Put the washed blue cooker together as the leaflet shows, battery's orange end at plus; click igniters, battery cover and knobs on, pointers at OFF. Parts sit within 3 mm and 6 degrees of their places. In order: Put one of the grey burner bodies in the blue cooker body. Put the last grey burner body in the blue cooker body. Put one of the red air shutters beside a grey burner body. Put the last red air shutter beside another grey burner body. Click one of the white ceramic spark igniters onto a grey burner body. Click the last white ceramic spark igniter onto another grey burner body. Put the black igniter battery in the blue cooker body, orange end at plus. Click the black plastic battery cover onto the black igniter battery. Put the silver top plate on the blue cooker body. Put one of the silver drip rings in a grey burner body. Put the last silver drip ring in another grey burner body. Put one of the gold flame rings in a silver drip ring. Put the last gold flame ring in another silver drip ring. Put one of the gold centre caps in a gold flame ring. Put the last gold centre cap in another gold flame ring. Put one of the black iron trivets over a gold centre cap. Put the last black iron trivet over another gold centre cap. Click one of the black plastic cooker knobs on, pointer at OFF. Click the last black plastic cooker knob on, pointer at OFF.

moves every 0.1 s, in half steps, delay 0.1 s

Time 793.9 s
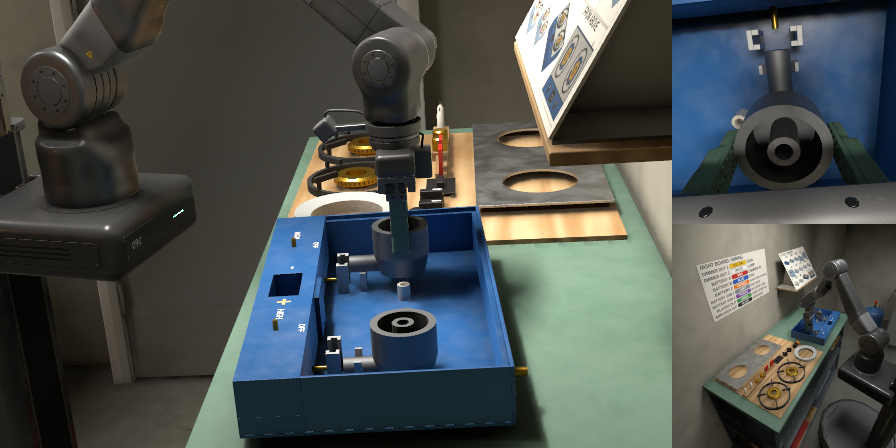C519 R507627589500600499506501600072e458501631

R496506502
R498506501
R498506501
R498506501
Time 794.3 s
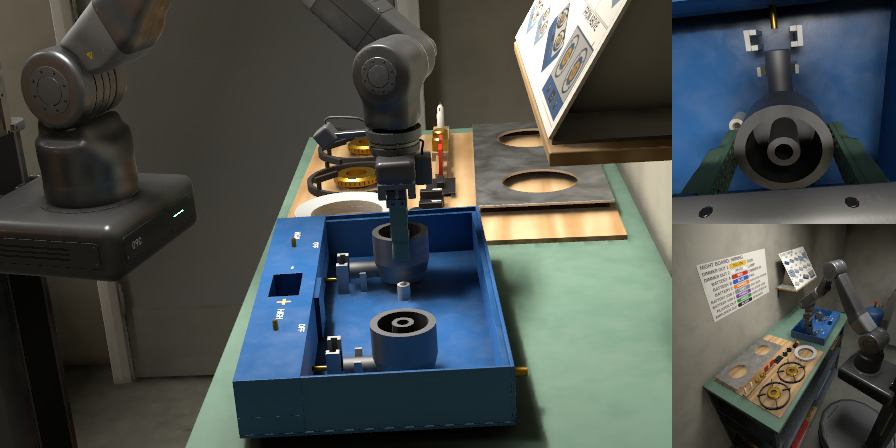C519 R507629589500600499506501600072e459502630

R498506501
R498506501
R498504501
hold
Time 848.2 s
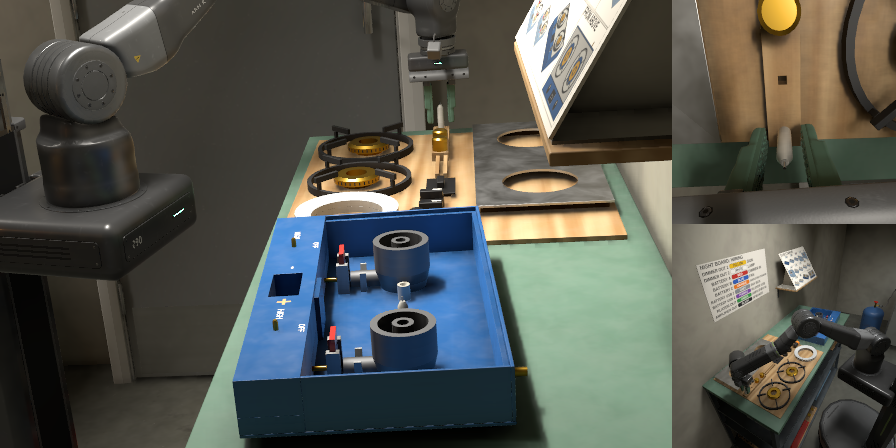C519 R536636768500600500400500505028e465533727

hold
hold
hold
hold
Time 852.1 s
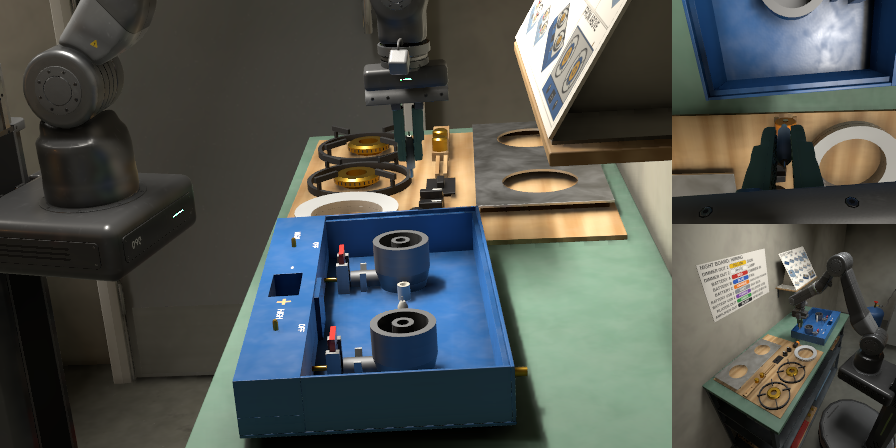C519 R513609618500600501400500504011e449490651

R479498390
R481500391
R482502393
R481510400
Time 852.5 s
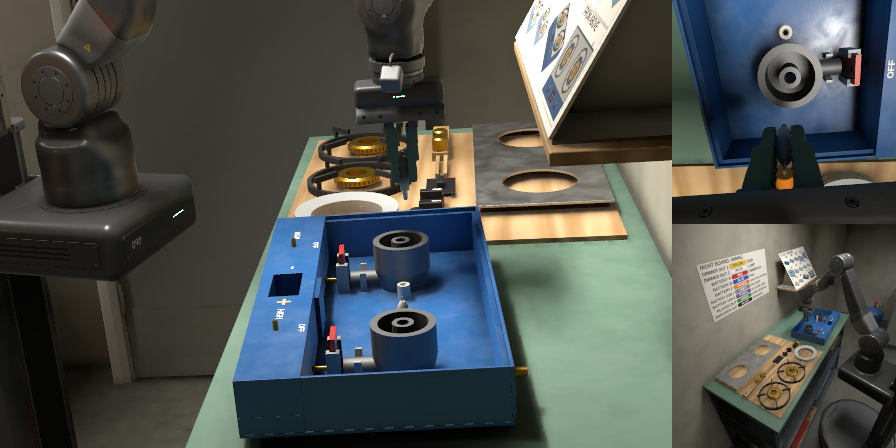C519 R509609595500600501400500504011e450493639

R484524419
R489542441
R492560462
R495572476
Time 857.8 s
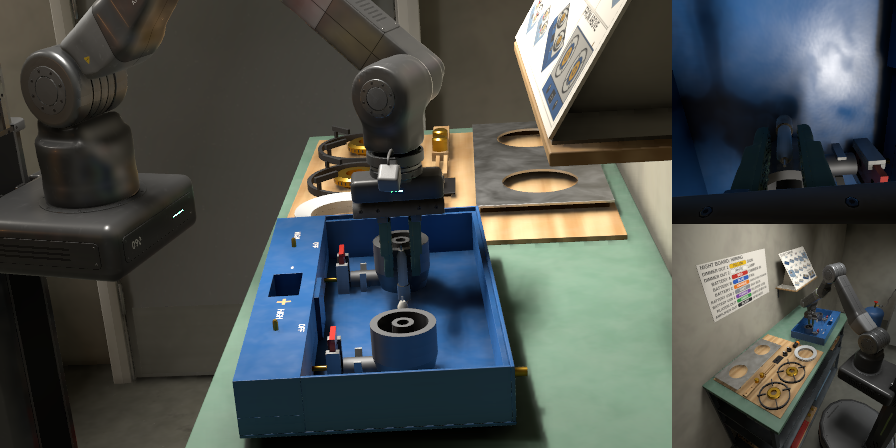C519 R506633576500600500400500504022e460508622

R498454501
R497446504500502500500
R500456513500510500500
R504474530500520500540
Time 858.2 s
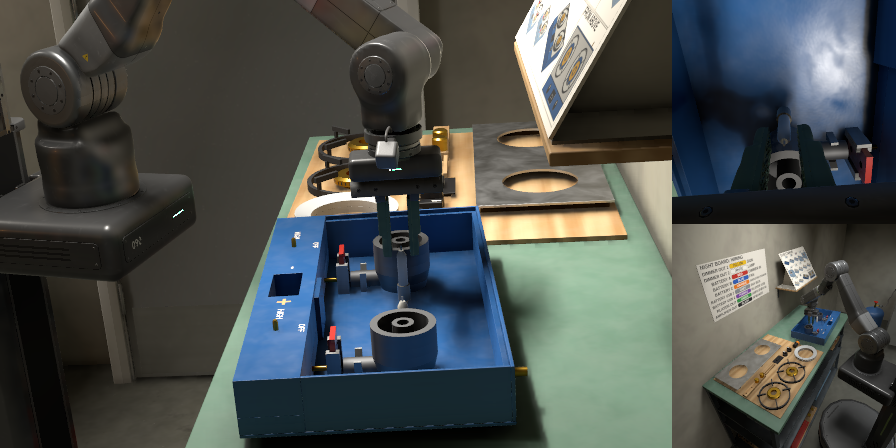C519 R506624576500600500400500505022e456503624

R508486552500538500540
R509490572500554500540
R511492590500568500540
R512494601500576500540
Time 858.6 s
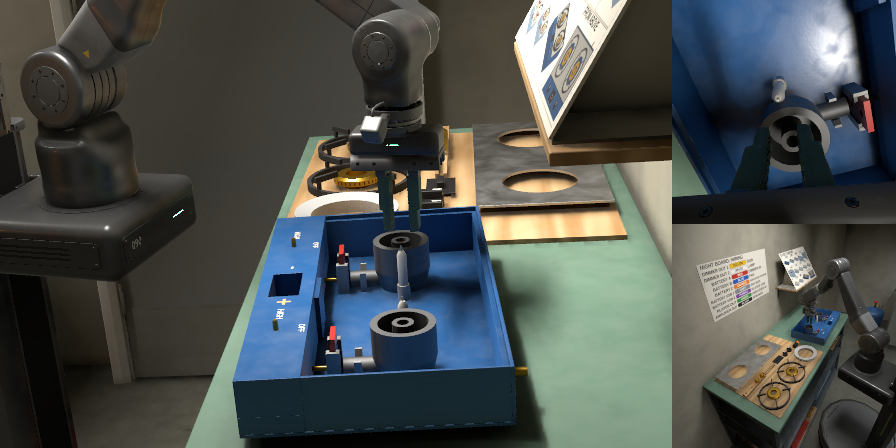C519 R507620586500600500405500531027e455499631

R512496606500578500523
R514498605500580500500
R514502605500580500500
R512506606502580499500
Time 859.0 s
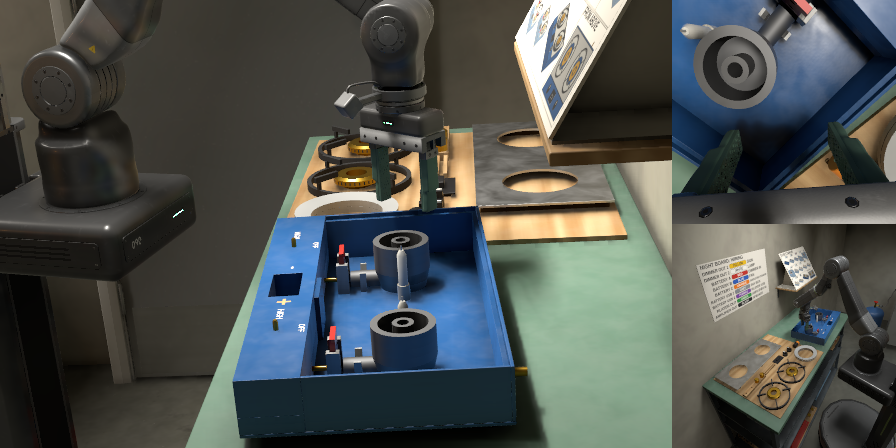C519 R510620608500600499436500577072e455495643

R513514603502578499500
R512522597500574500500
R511534580500562500500
R507540559502548499500
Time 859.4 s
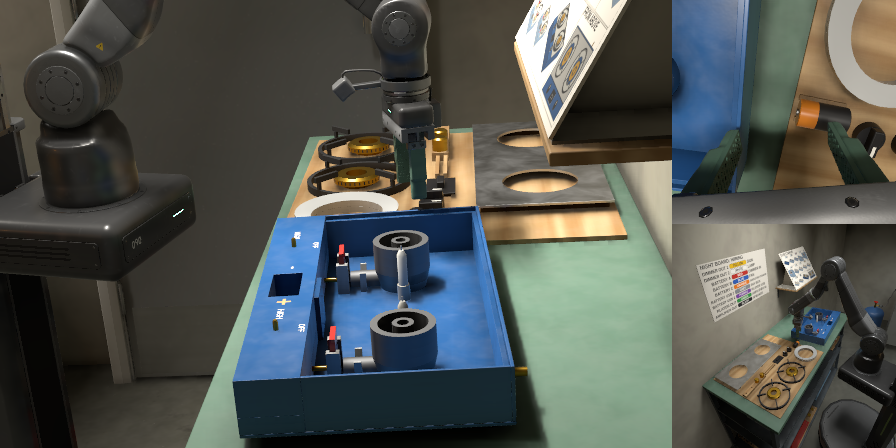C519 R513623630500600499488501599072e457495654

R504538534502528499500
R499530516502512499500
R498516505
R498504501500502500500
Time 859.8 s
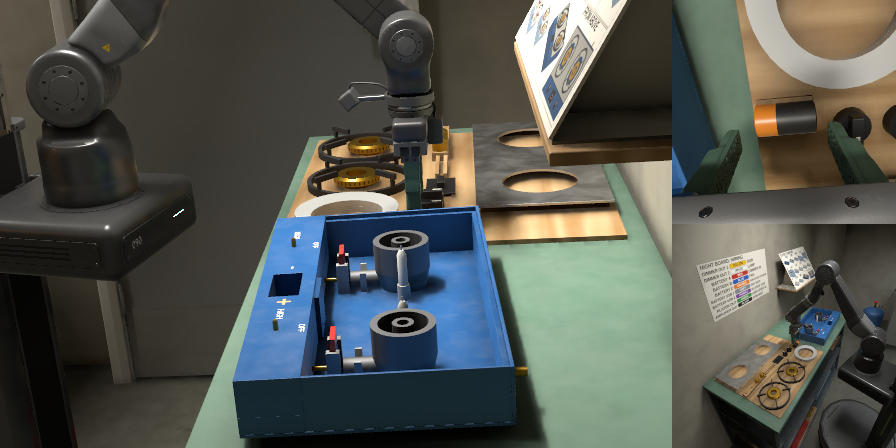C519 R515631638500600500512500599072e462498658

hold
hold
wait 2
R496500497
hold
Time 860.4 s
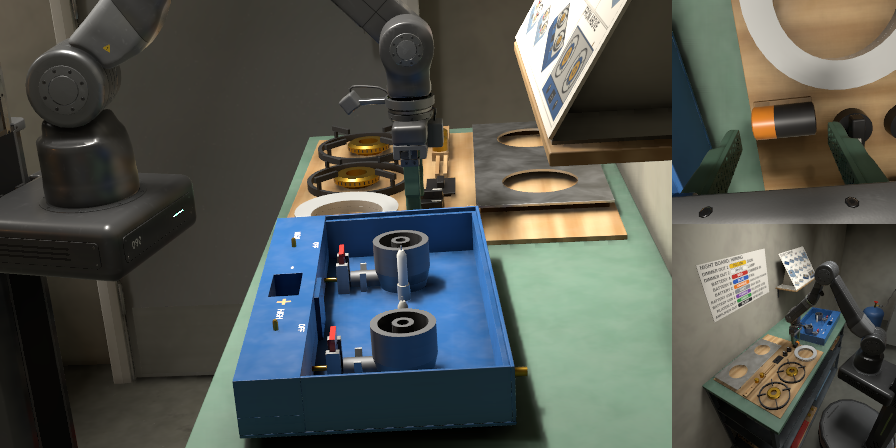C519 R515631638500600500513500599072e462499658

hold
hold
R498508501500498500500
R496518502500496500500
R498524501
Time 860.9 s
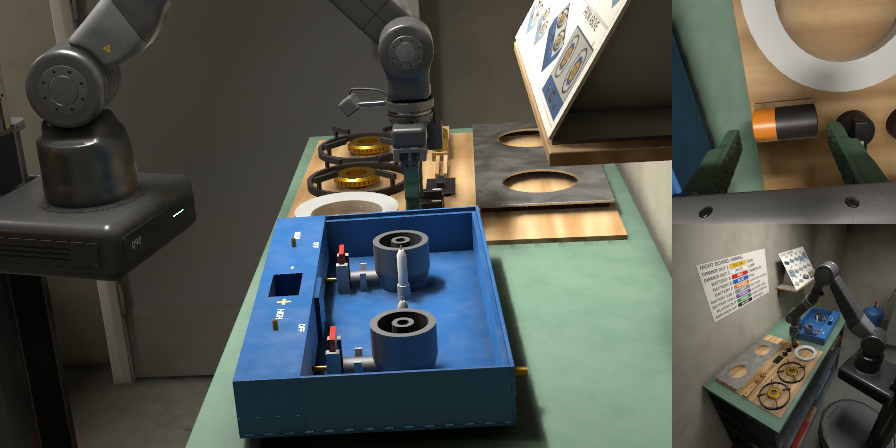C519 R514633638500600500512500599072e463499658

R498522501
R498512501
R498504501
hold
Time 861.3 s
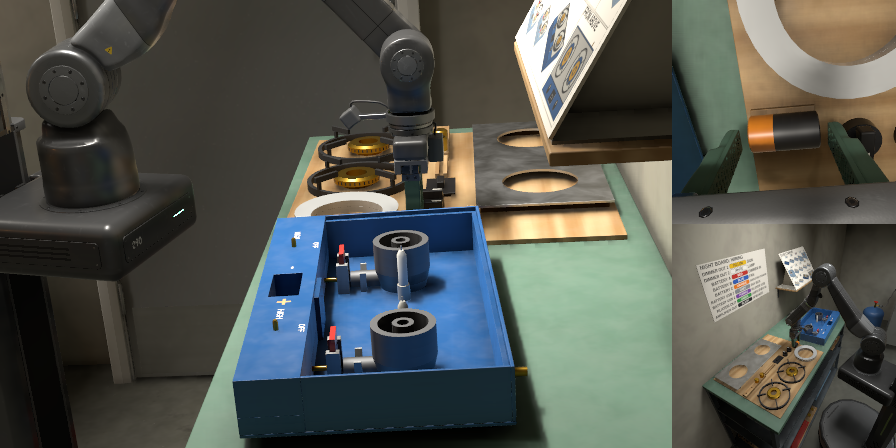C519 R514637639499600500511500599072e465502658

R497498499501500497460
R497498499501500497460
R497498499500500500460
hold
R500498500500500500460
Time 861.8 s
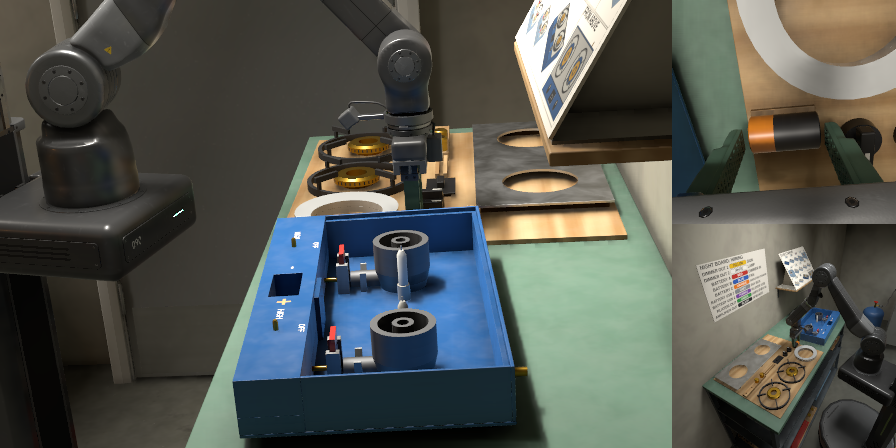C519 R514637639500600500511500599058e465502658

R498500501500500500490
R498500501500500500490
R498500501500500500490
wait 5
R499486498
R498472496
R494448492
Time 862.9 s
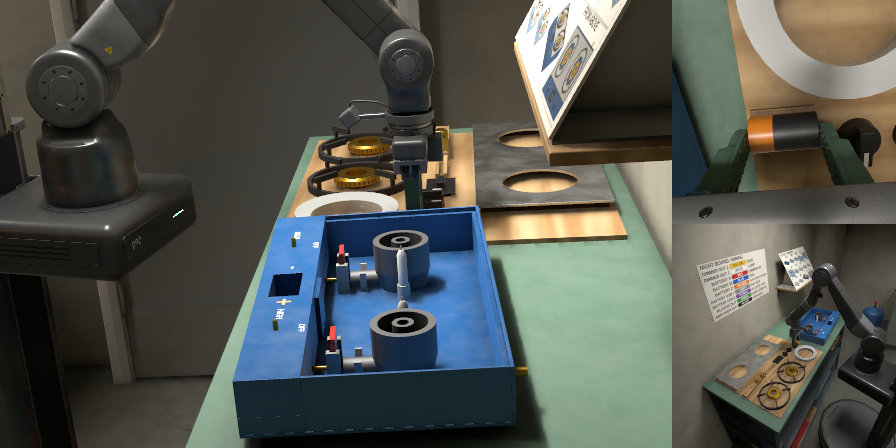C519 R514636639500600500511500599058e465501658

R488428484
R479422466500498500500
R470430448
R458446429
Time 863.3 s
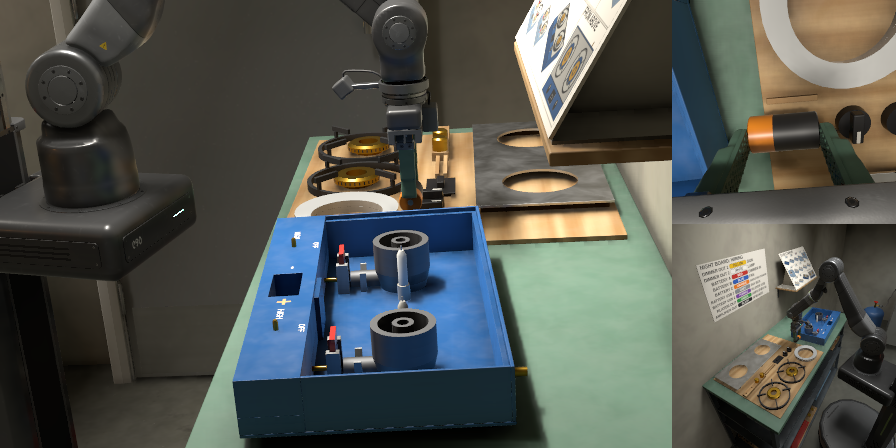C519 R512623635500600500510500599058e456494656

R449462416500498500500
R446478409
R444490405498498501500
R446496404
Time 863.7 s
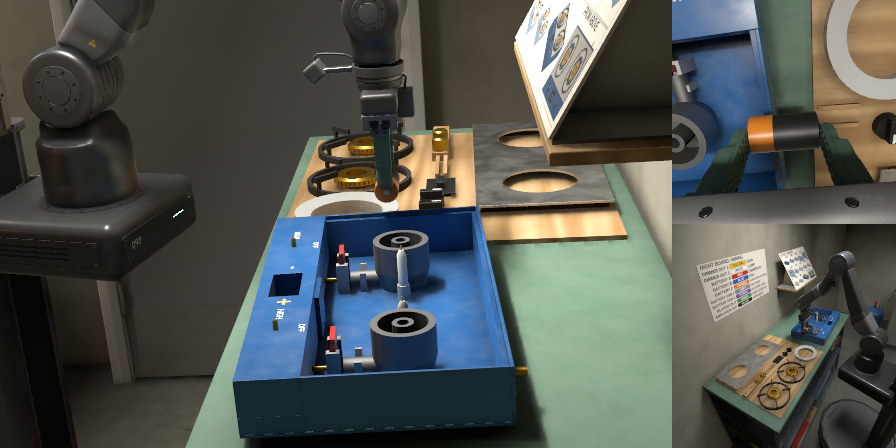C519 R503614618500600501509499600058e447489649

R446498404
R445498407498498501500
R445498407
R445500407
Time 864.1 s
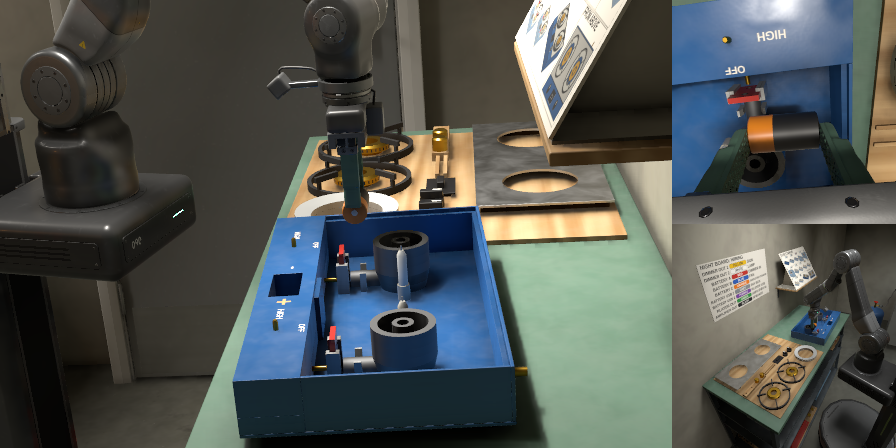C519 R491614597500600500508500600058e443488638

R444500405500498500500
R445502407
R447502408
R449504416498498501500
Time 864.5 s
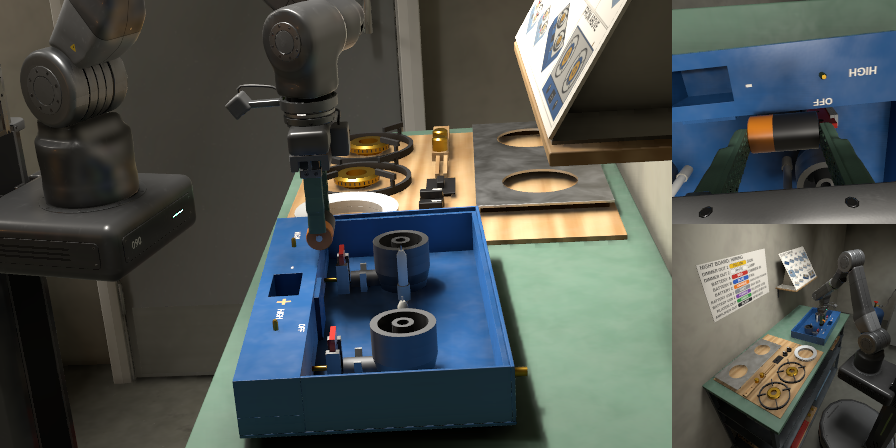C519 R480615577500600501507499600058e439490627

R455504424
R467506447
R480506470
R492504488
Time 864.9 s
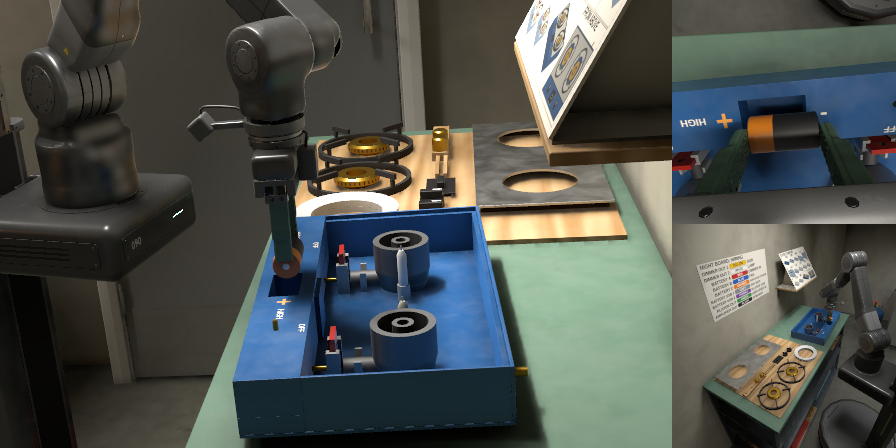C519 R471616561500600500506500600058e437493618

hold
hold
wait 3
R500496504
hold
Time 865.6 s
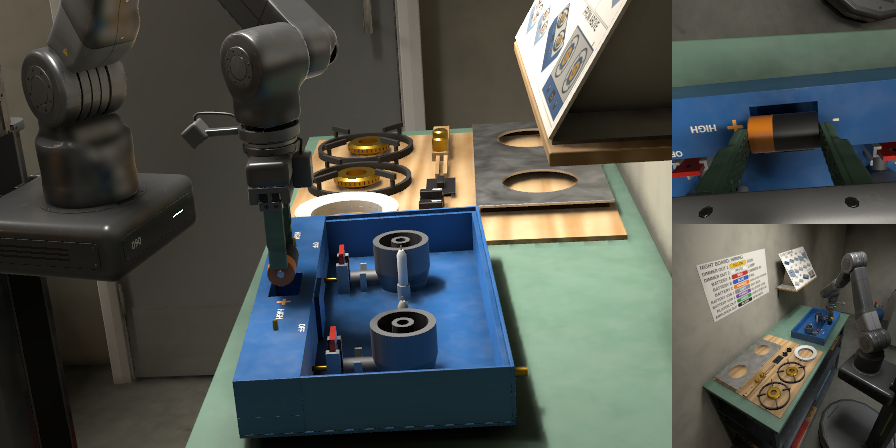C519 R470617559499600500506500600058e437494617

hold
R499498503
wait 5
R499500503
R499502503
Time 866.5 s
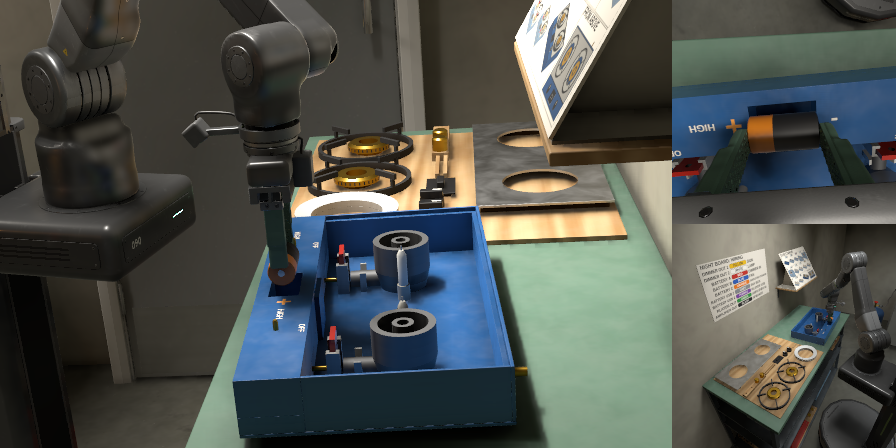C519 R470617559499600500506500600058e437494617

R499506503
R499506503
R499508503
R499508503
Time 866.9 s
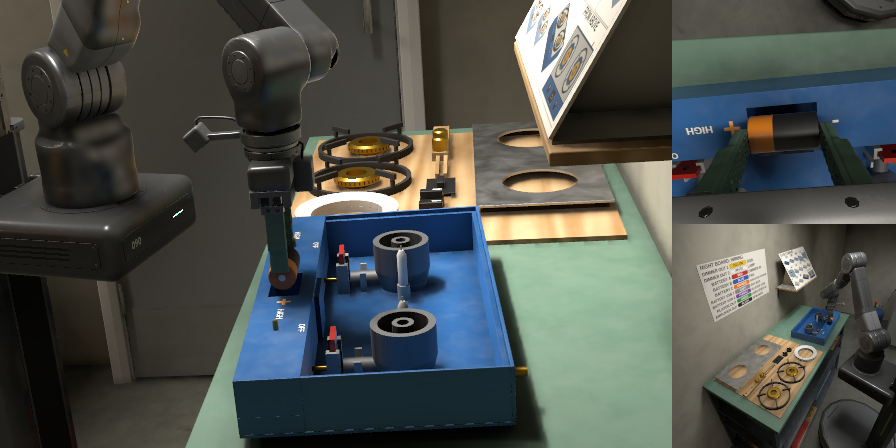C519 R470618559499600500506500600058e437494616

R499508503
R499508503
R498508501
R498508501
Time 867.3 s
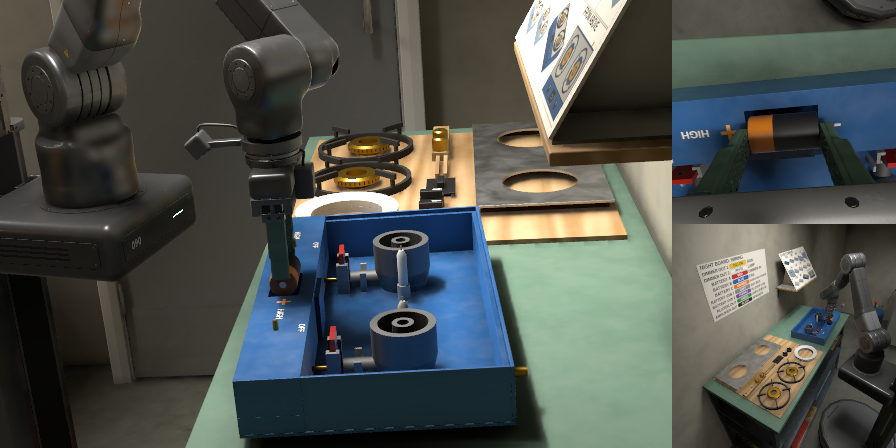C519 R470621560499600500506500600058e438495616

R499506503
R499506503
R499508503
R499508503
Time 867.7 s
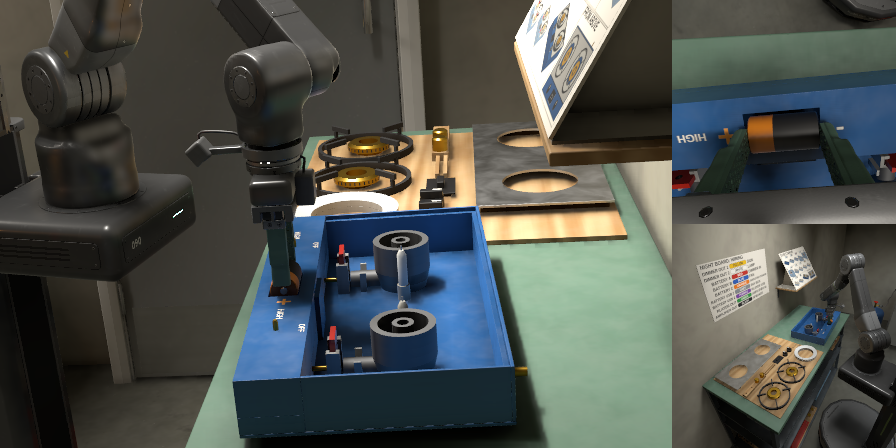C519 R470623559499600500506500600058e439496615

R499508503
R499508503
R498506501
hold
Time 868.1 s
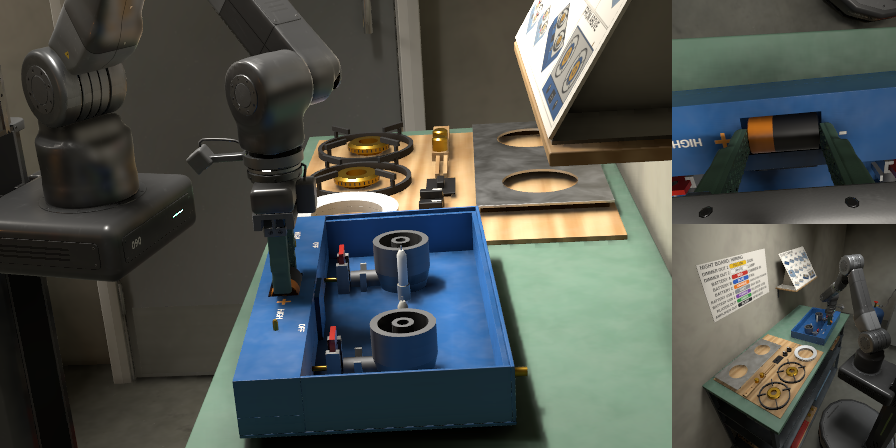C519 R470625559499600500506500600058e440497614

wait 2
R499498503500500500510
R499498503500500500508
hold
R499498503
hold
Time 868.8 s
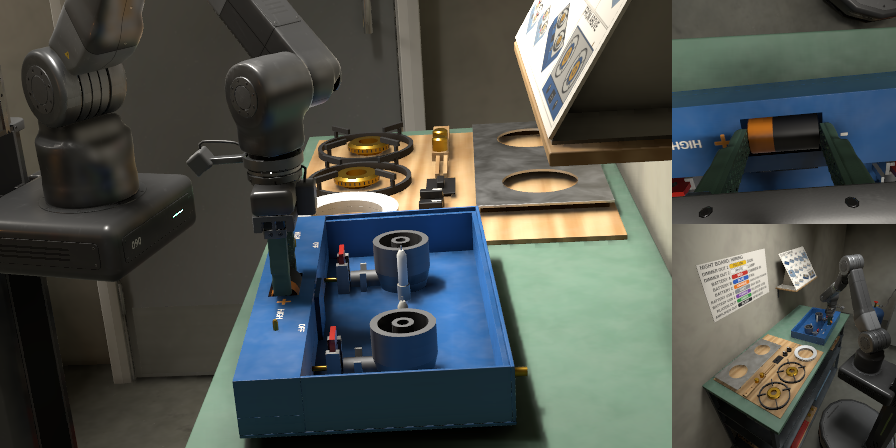C519 R470625559499600500506500600063e440498613

hold
hold
hold
R504490512
R508484525
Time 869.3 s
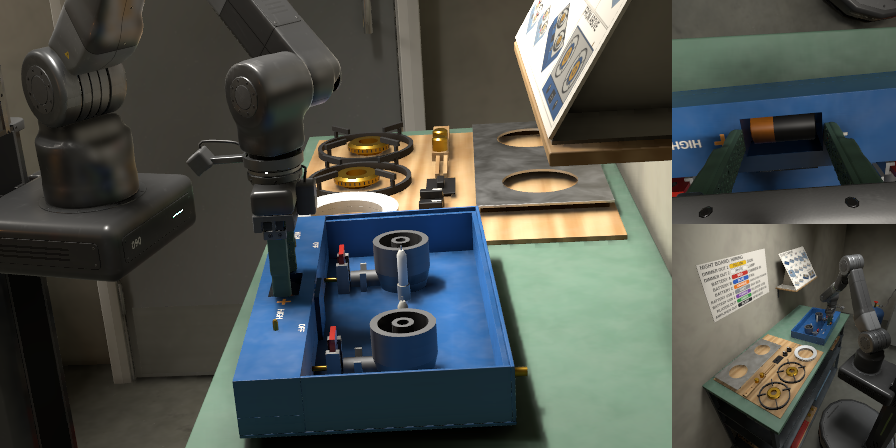C519 R470625560499600500506500600066e440498613

R520480550
R532484573500500500482
R541486591
R544490601
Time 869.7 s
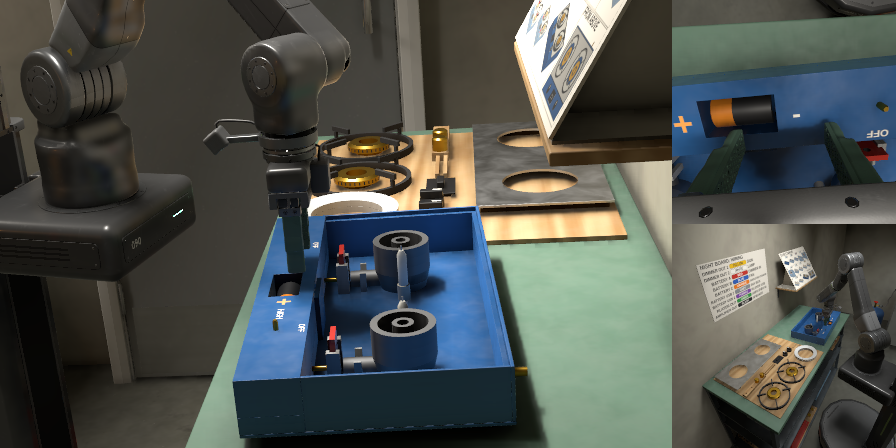C519 R476622571499600500506500600066e441494620

R545492605500502500500
R545496605
R546498602
R546498602
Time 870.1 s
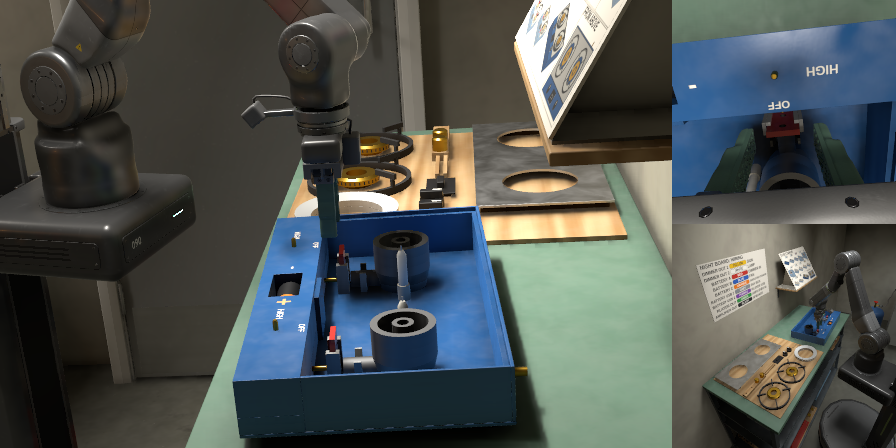C519 R486621593499600499507501600048e444491633

R544498603501502497500
R545498605
R545498605
R546500602
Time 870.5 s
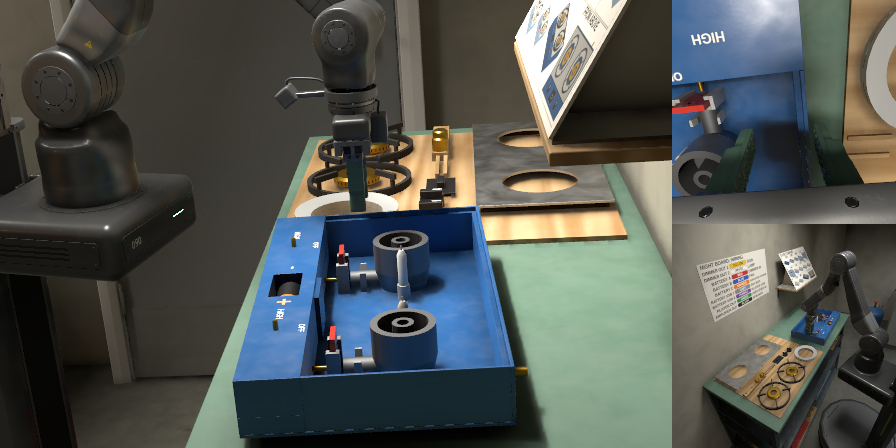C519 R495621615500600499508501600048e447489645

R546500602
R544500603
R544500603502502499500
R546502602
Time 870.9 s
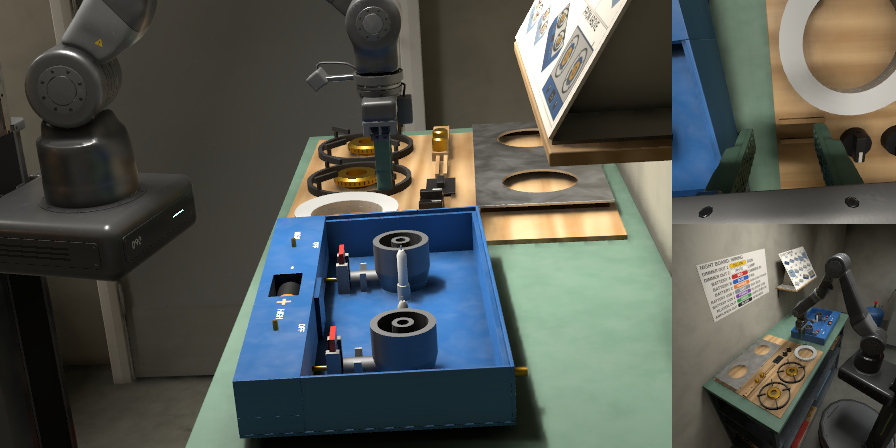C519 R505621637500600499508501600048e450490657

R546506602
R546508602
R546510602502502499500
R544512601
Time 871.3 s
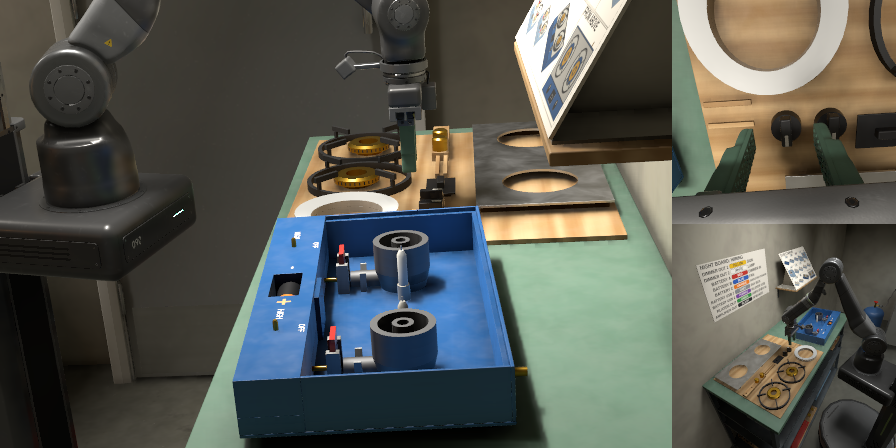C519 R515623659500600499509501600048e455493668

R543518599
R541524596
R536534581
R527538563
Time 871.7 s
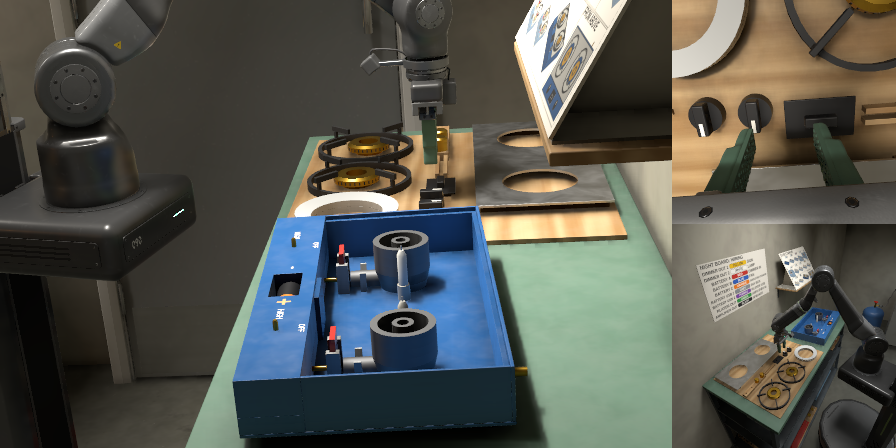C519 R525627680500600500509500600048e461499680

R517536538
R507528519
R501514506
R498504501500502500500
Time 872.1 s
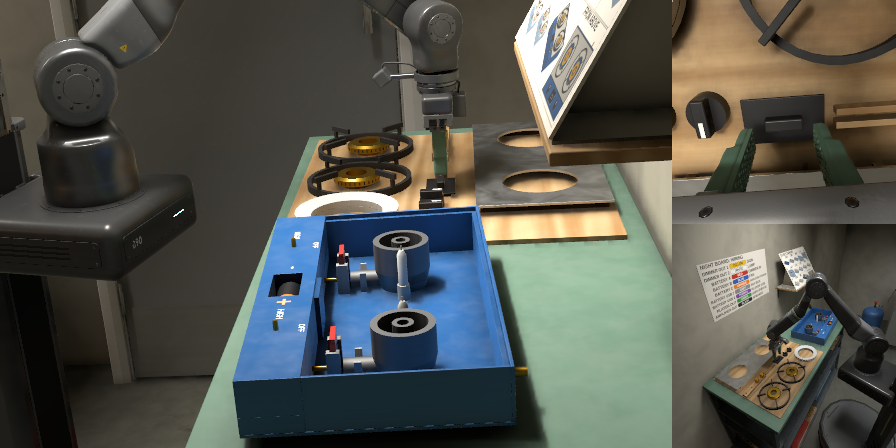C519 R528635688500600500509500600048e466506686

hold
hold
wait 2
R496498496
hold
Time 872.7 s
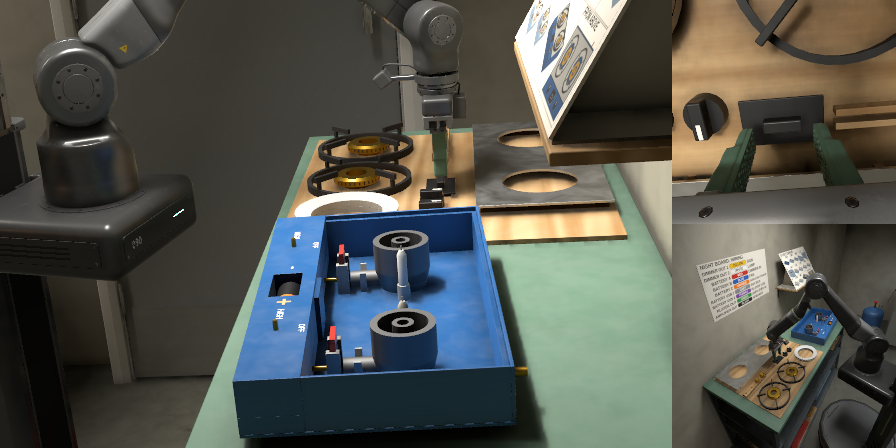C519 R528635688500600500510500599048e467507686

R496496496
hold
R497498499
hold
R498504501
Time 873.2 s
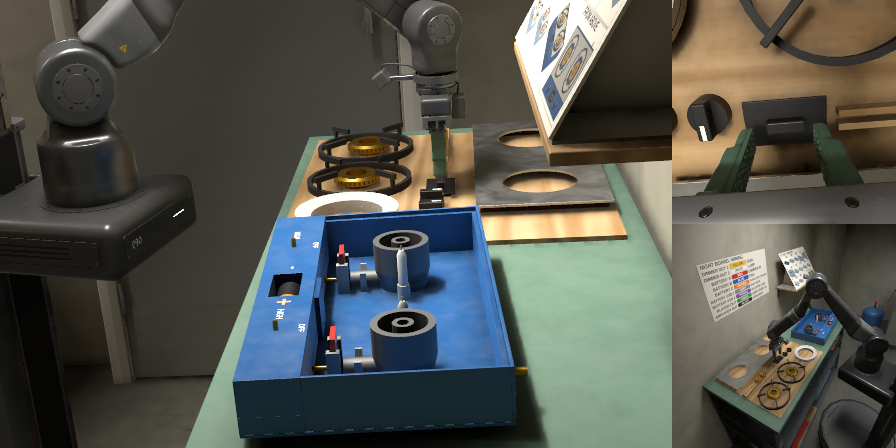C519 R528635687500600500510500599048e467506686

R498516501
R498526501
R497528499
R497522499
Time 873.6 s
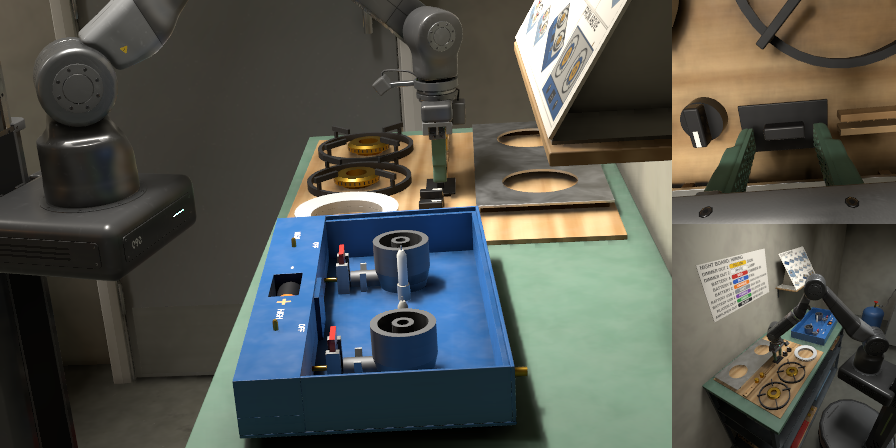C519 R528638687500600500510500599048e468508686

hold
hold
R497498499501500497460
R497498499502500499460
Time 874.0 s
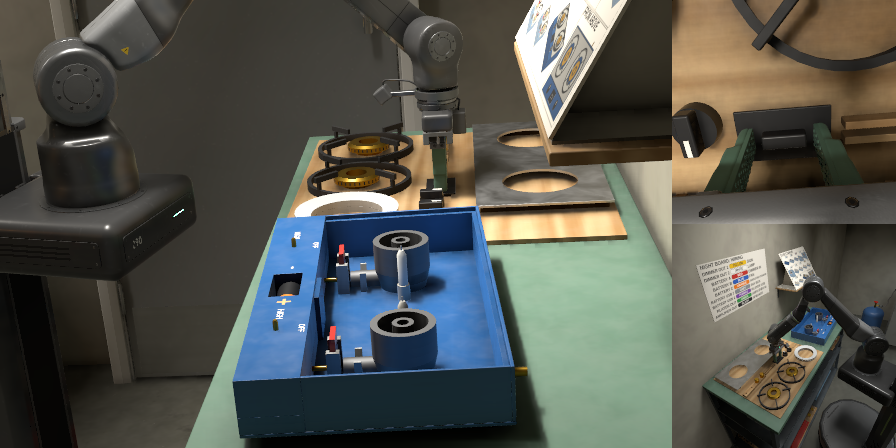C519 R528641687500600500510500599048e470510687

R497498499500500500460
hold
R497498499500500500460
R497498499500500500490
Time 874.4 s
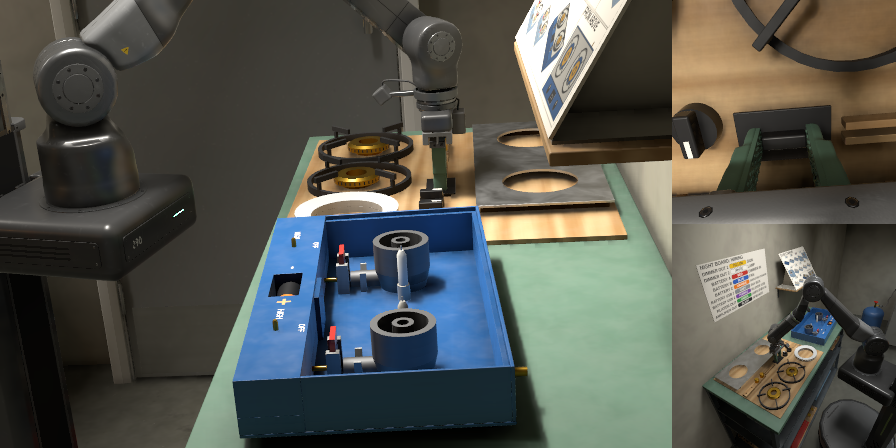C519 R528641687500600500510500599035e470510687

R499498498500500500490
R499498498500500500490
hold
R497498499
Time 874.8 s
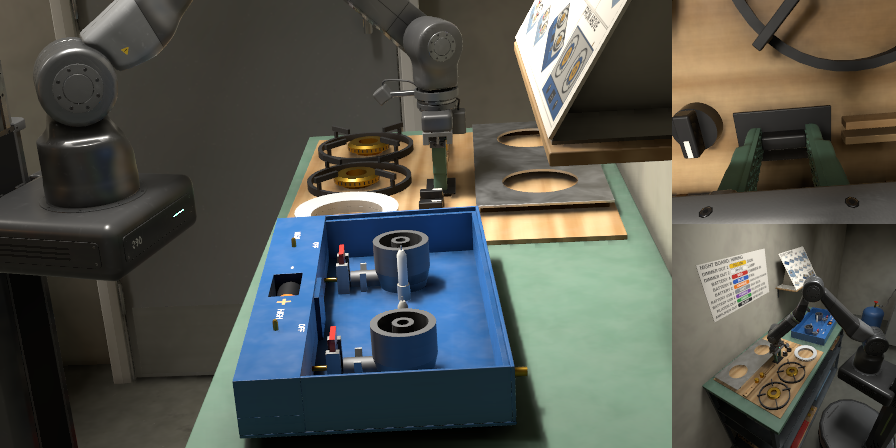C519 R528641687500600500510500599035e470510687

hold
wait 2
R497486499
R496470496
R491450487
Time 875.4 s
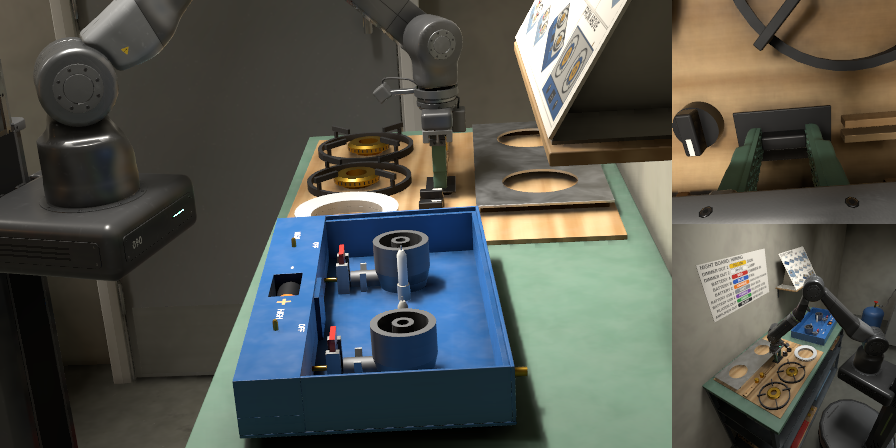C519 R528639687500600500510500599035e469509686

R486438471
R475432450
R465436430
R460446415
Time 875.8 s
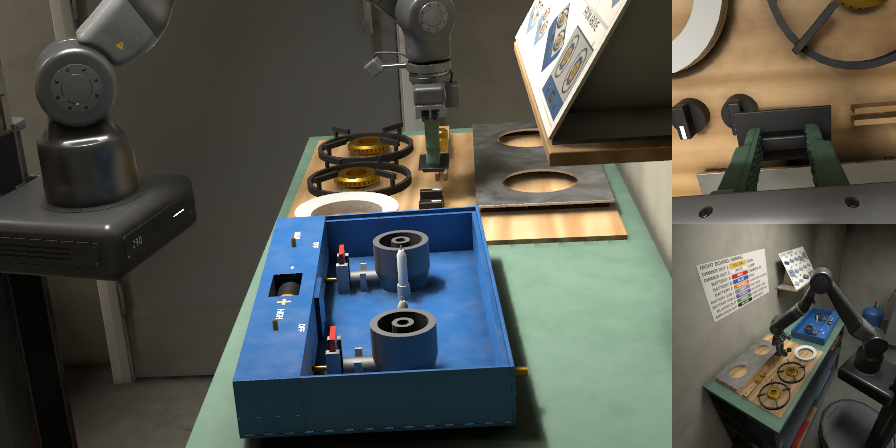C519 R524627679500600500510500599035e463501682

R456458408500498500500
R455470404
R454476402
R453482401
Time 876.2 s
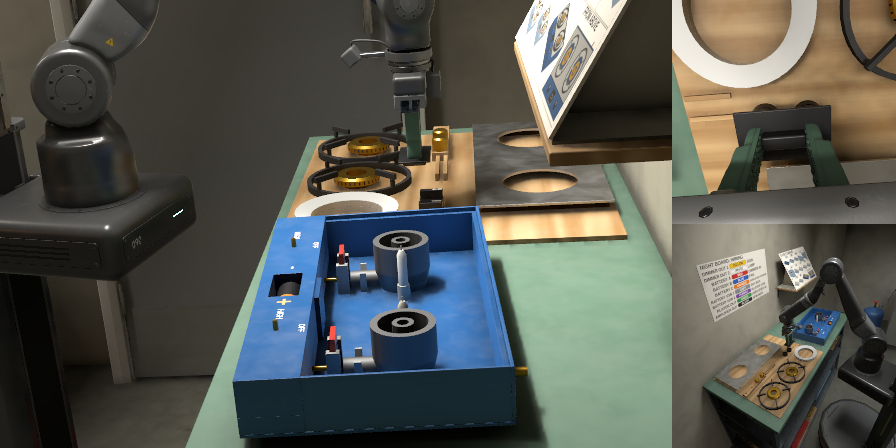C519 R516619660500600501509499600035e454493671

R453486401498498501500
R453490401
R453490401
R450494400
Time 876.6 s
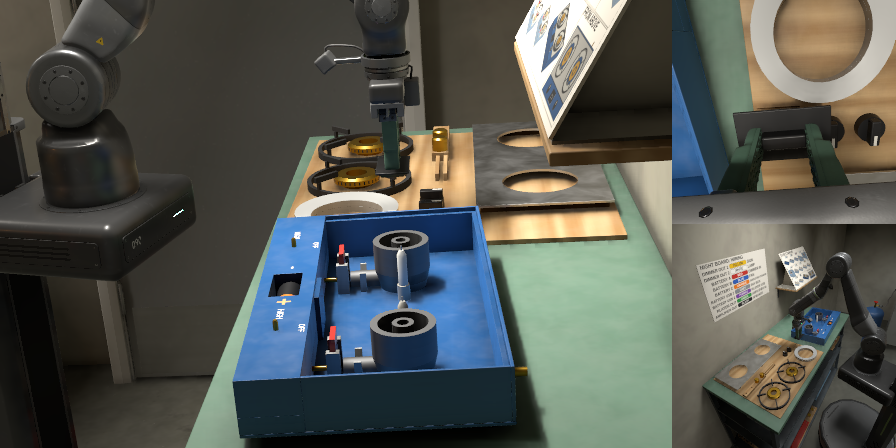C519 R506616639500600500508500600035e448489660

R453496401500498500500
R453498401
R453498401
R451498402497498499500
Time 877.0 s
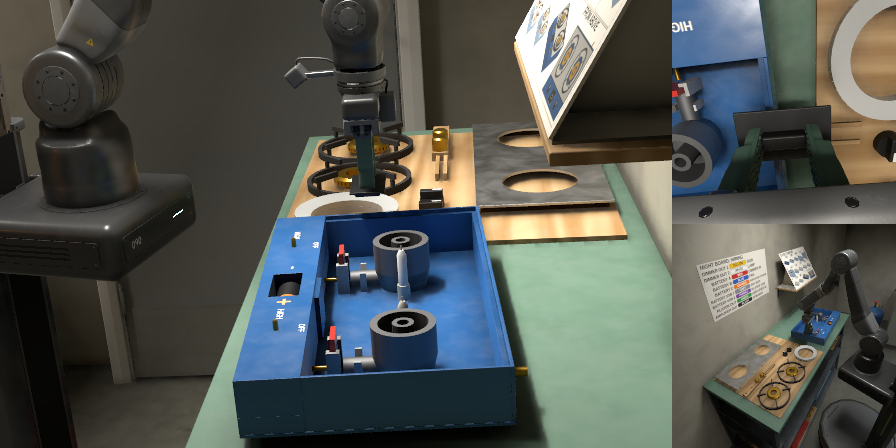C519 R496616617500600501507499600035e444487649

R453500401
R453500401
R453502401
R454502402498498501500
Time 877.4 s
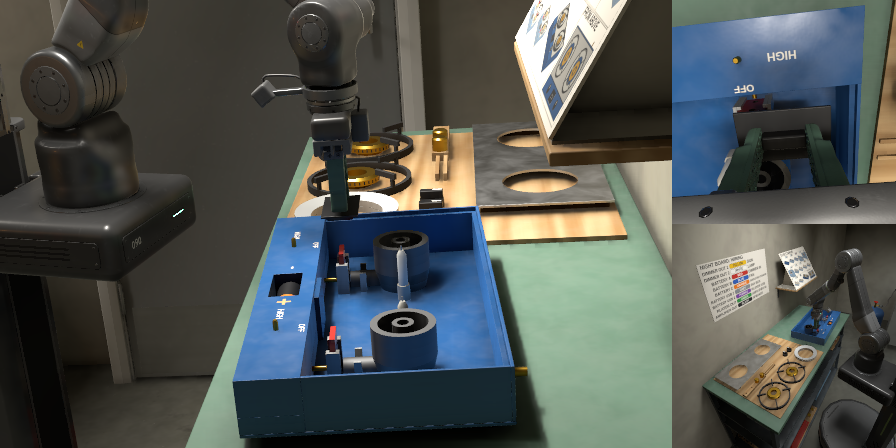C519 R487616596501600500506499600035e441488639

R454502402
R454504402
R454504402500498500500
R455508410
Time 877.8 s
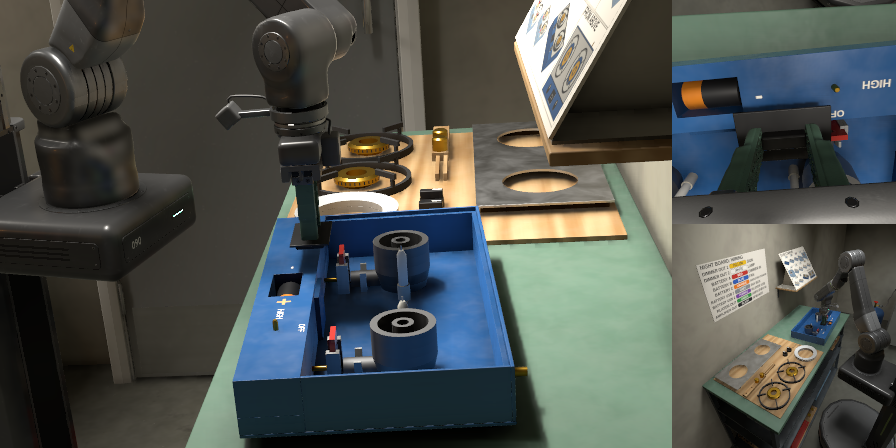C519 R477617575500600500505500600035e439490627

R462510423
R473512446
R482510469
R492506488
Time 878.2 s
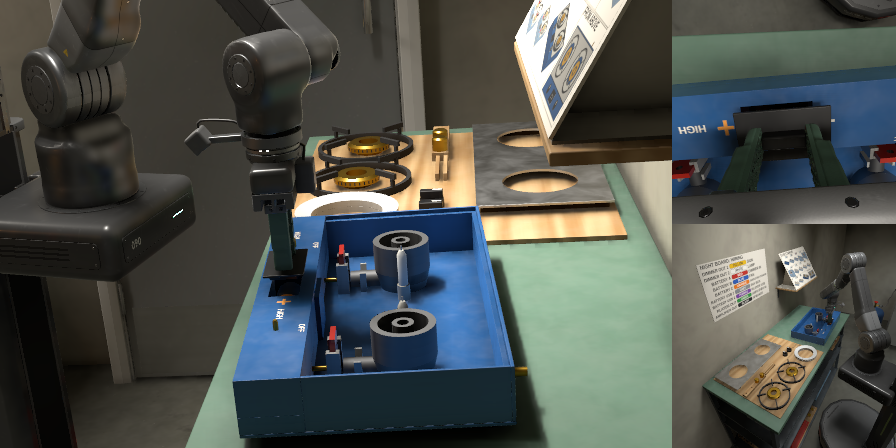C519 R470620560500600501505499600035e438494616

hold
hold
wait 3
R500498504
R501498506
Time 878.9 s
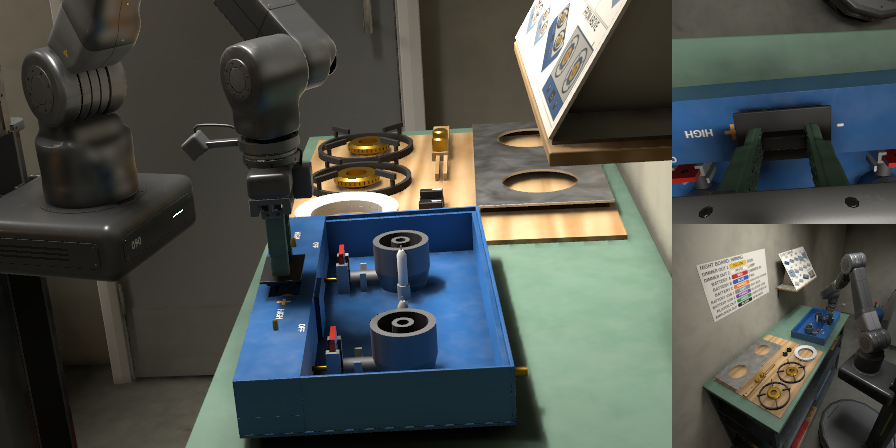C519 R470620559500600500505500600035e438495615

hold
hold
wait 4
R499500503
R499504503
